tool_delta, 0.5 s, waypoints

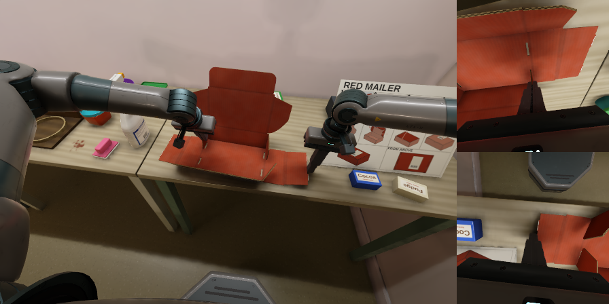R 291 537 382, -3 100 0, -97 -3 22, 0. L -95 512 513, 9 88 46, -98 0 19, 2. Base. Camera 1351, 0 76 65, 100 0 0

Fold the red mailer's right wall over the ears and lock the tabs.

R499543482465499500501 L502497502501502502499 B500500500
